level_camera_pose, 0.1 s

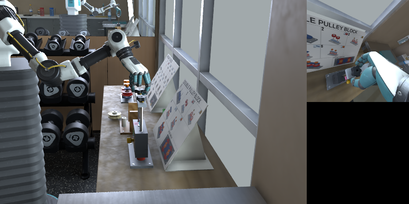R -50 390 1412, 0 100 -1, 79 0 -61, 46, tips 15 16 124, 23 77 125, 6 77 125, -10 40 66, -22 39 60. Base. Camera 661, 1 30 95, 100 -2 0
R488598603500600499579500439046t500500500i500500500m500500500r500500500l500500500 B500500500

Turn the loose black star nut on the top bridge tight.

R488598603500600500599500488046l500500499
